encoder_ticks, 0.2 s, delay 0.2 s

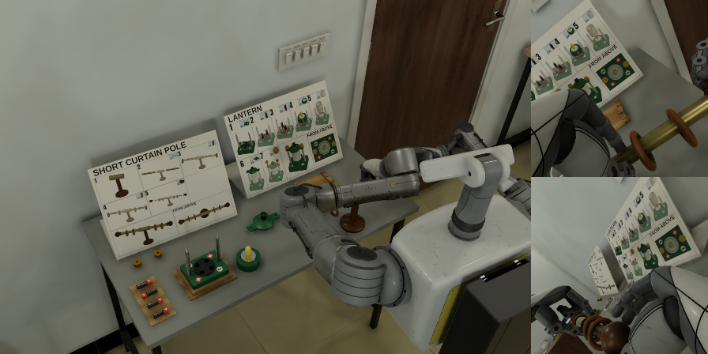R joints 25 45 -4 66 131 -92 2, 568 -333 130, -53 85 -6, 85 53 -2, 46, tips 14 20 134, 26 82 135, 7 82 136, -11 43 71. L joints 71 7 -77 101 33 -104 105, 550 -173 134, 0 0 -100, -100 -9 0, 4, tips 16 -35 134, 17 -64 136, 7 -49 68, -11 -47 60. Torso joints 717. Base. Camera -489 763 1441, 65 -34 -68, -45 -89 1
2334,2563,1998,2793,3539,1000,2071,46,14,20,134,26,82,135,7,82,136,-11,43,71,2853,2129,1172,3199,2422,863,3248,4,16,-35,134,17,-64,136,7,-49,68,-11,-47,60,717,0,0,2048

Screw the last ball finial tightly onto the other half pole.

2325,2485,2151,2792,3530,906,1523,46,13,19,134,26,82,135,7,82,135,-11,43,71,2852,2131,1173,3201,2423,862,3247,0,22,-68,120,23,-32,120,7,-49,68,-11,-46,60,717,0,0,2048
